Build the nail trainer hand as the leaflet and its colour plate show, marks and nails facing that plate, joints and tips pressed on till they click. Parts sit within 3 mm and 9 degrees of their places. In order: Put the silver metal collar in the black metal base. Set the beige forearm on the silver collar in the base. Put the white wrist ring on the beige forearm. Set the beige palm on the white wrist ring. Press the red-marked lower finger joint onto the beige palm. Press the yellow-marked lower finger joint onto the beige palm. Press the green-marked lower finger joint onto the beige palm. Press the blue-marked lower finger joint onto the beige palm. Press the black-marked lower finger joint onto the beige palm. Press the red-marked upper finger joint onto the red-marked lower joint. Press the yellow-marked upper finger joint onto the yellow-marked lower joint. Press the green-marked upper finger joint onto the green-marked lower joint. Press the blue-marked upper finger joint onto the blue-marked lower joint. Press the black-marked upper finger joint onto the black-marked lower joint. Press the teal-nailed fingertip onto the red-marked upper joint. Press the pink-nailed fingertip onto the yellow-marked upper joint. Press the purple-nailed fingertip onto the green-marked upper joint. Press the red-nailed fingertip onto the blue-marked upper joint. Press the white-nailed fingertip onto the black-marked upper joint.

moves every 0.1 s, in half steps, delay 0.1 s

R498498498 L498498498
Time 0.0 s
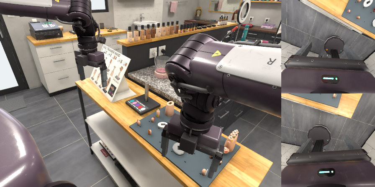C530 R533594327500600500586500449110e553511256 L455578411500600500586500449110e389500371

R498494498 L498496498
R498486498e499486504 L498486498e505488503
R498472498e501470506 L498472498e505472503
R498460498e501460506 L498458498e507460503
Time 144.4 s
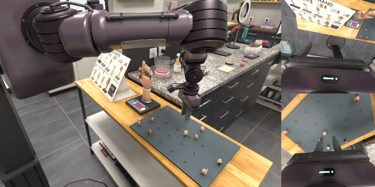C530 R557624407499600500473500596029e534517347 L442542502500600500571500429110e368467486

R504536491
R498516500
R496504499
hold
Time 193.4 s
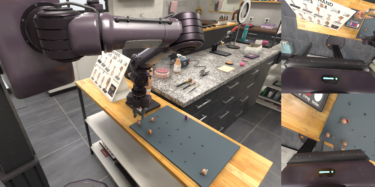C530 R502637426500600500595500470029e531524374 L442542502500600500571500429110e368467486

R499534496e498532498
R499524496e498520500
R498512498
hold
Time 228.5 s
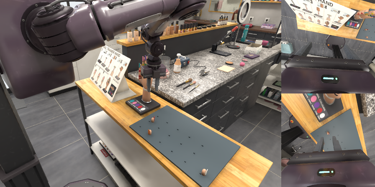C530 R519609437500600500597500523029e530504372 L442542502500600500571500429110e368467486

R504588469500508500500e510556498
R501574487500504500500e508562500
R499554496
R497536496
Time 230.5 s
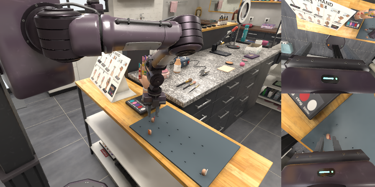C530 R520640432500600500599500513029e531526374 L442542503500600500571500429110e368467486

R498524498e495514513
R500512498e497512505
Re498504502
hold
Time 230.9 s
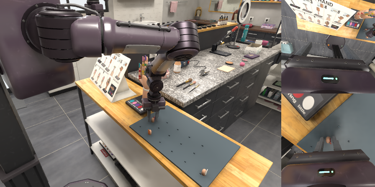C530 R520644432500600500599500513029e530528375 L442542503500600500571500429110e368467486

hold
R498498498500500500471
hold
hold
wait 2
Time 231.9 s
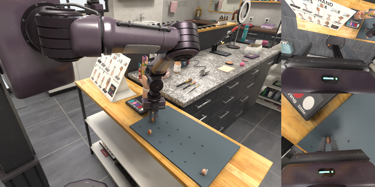C530 R520643432500600500599500513016e531526374 L442542503500600500571500429110e368467486

R500404508500478500500e507442492
R495394517500454500500e499432504
R494408528500432500500e493438516
R495430534498416500500e486450531
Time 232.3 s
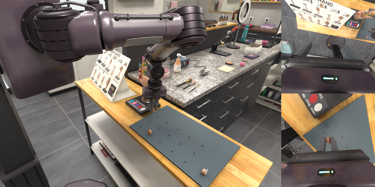C530 R520622435500600501593500537016e531512373 L442542502500600500571500429110e368467486

R495440536498408500500e483450534
R494440538500408500500
R493440536502408500500
R495442534500408500500
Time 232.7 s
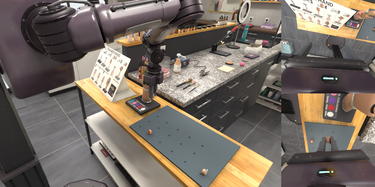C530 R519609444500600500548500588016e527502379 L442542503500600500571500429110e368467486

R495442534500406500500e472452532
R493442536500406500500e468452533
R496442538502408500500e475468526
R495442536500408500500e476474523
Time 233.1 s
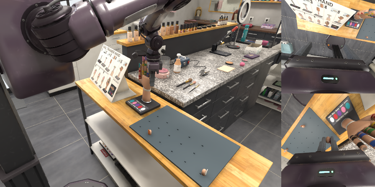C530 R518596452500600500478500598016e521492385 L442542502500600500571500429110e368467486

R495440536500408500500e469466527
R495442536500408500500e463464528
R493442534500408500500e468474525
R493442534500406500500
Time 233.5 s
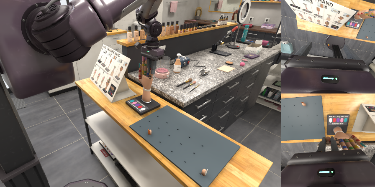C530 R517584460500600500420500560016e515485390 L442542503500600500571500429110e368467486

R495442534500406500500e463476528
R495442534500408500500e461480529
R495442534500410502500e461480529
R497446533500414502500e461486531
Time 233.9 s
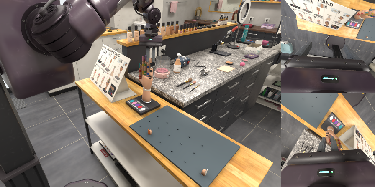C530 R516571469500600500400500494016e506479395 L442542503500600500571500429110e368467486

R497456527500424500500e467496529
R496472521502438500500e475502526
R496496511502460500500e486506519
R498516502500480500500e495514515
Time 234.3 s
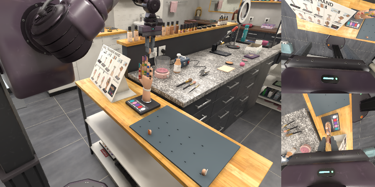C530 R515563475500600500417500445016e501478399 L442542503500600500571500429110e368467486

R502514498500492500500
R501504496
hold
hold
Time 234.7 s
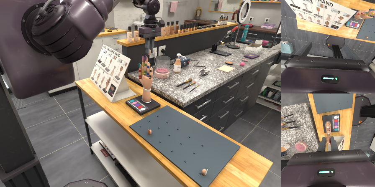C530 R515565476500600500420500440016e501479400 L442542503500600500571500429110e368467486

hold
hold
hold
R501500494
hold
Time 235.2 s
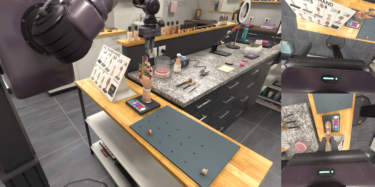C530 R515565476500600500420500440016e501479400 L442542503500600500571500429110e368467486

hold
hold
R499516496500498500500
R501534494
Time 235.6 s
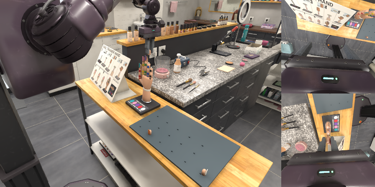C530 R515566475500600500420500440016e502479400 L442542503500600500571500429110e368467486

R503538493500498500500
R501532496
R499526496
R499518496
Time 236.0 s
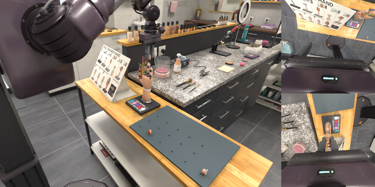C530 R515574475500600500421500439016e504483401 L442542503500600500571500429110e368467486

R499508496e508516507
hold
hold
hold
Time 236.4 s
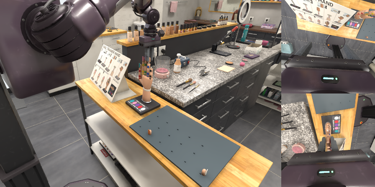C530 R515576475500600500421500439016e505484401 L442542503500600500571500429110e368467486

R499500496
R499502496
R499506496
R499510496
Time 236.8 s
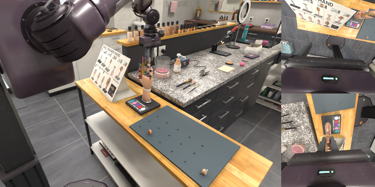C530 R515576475500600500421500439016e505484401 L442542503500600500571500429110e368467486

hold
R501506496
R501506496
hold
hold
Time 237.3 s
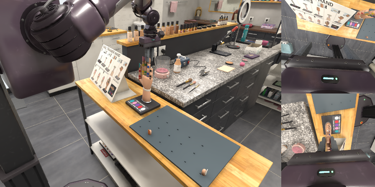C530 R515577475500600500421500439016e505485401 L442542503500600500571500429110e368467486

R499510494
R499516494
R499520494
R499520496
R501516496
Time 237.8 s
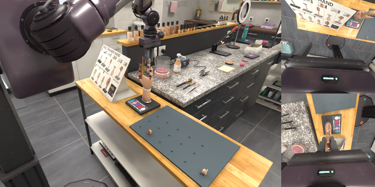C530 R515578475500600500421500439016e506486402 L442542502500600500571500429110e368467486

hold
hold
hold
R499508494498500500513
R499502494
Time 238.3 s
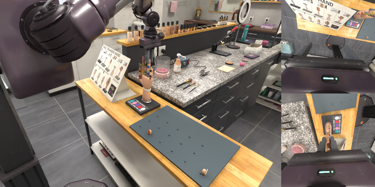C530 R515578475500600500421500439016e506486402 L442542503500600500571500429110e368467486

hold
R499500494
hold
R498492492
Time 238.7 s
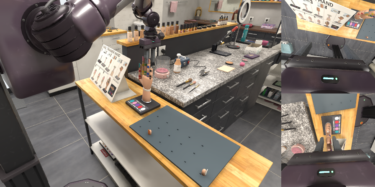C530 R516579475500600500421500439029e506485402 L442542503500600500571500429110e368467486

R503472483502504500500
R511456467502512500500
R526486431500522500500
R539528402500532502500
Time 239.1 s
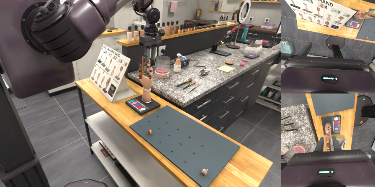C530 R517573470501600501417501444029e510482394 L442542503500600500571500429110e368467486

R544550389500538502500
R544554389500538500500e564538417
R543554391498538500500
R541554393498538500500
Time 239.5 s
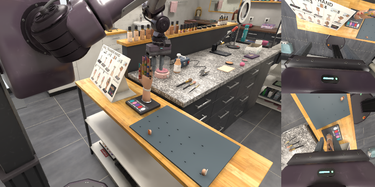C530 R527584447500600501405500469029e524488373 L442542502500600500570500429110e368467486

R539552394500536500500e538548410
R539552392500536500500e532554408
R542554389500538500500e522552408
R543554391500538500500e513556407
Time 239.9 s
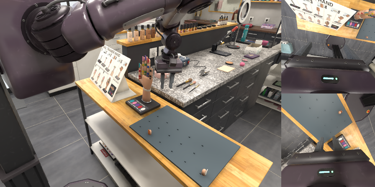C530 R536596424500600501400500497029e531499352 L442542503500600500571500429110e368467486

R543554391498538500500
R541552393498536500500
R540552396500536498500e488550415
R540552396500536498500e481554420
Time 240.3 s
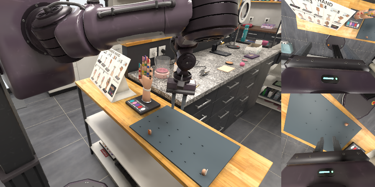C530 R546608400499600500403499526029e530510331 L442542502500600500571500429110e368467486

R541552393500538498500e477544429
R541552395500538500500e474540436
R539552394500536500500
R538550398500534500500
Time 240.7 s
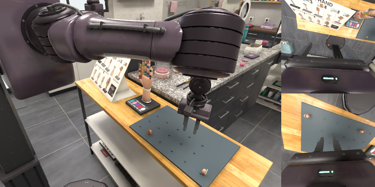C530 R555620376499600500415499552029e524519315 L442542502500600500570500429110e368468486

R533540413500530498500
R526534429500526498500
R518524449500520498500
R511516465498512500500
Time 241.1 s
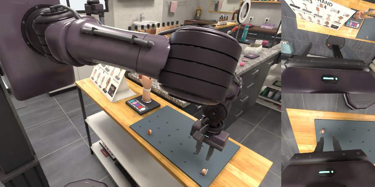C530 R562629358500600500428499570029e520521310 L442542502500600500570500429110e368468486

R505506483500506500500
hold
hold
hold
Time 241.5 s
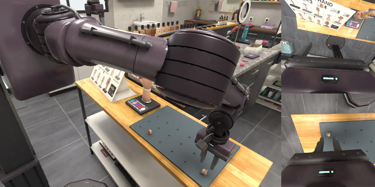C530 R564631355500600501431499573029e520522309 L442542502500600500571500429110e368468486

hold
hold
R496498501
R495498505
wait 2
